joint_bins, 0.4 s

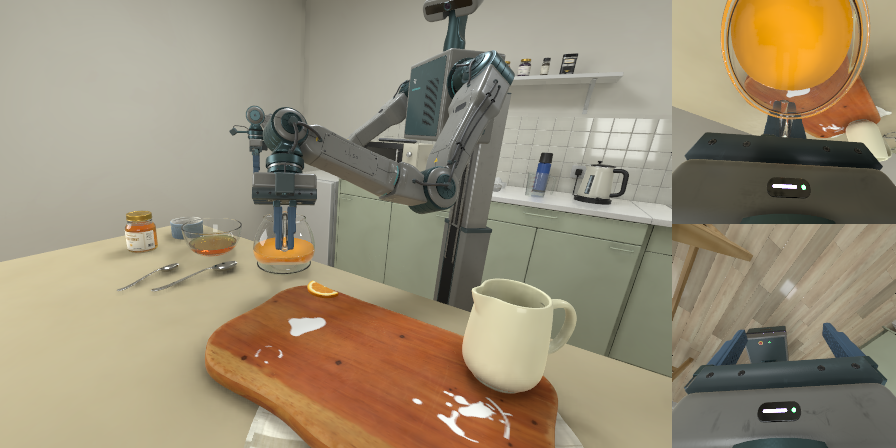R joints 48 0 68 0 -116 0, 726 -238 164, 0 0 -100, 0 -100 0, 110. L joints 35 27 75 -4 -105 -108, 643 576 138, 2 46 -89, -100 4 0, 9. Torso joints 916. Camera 665 1103 329, -20 -94 -28, -98 19 5

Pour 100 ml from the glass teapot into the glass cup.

128 128 128 127 128 128 255 126 116 141 84 128 119 1 128
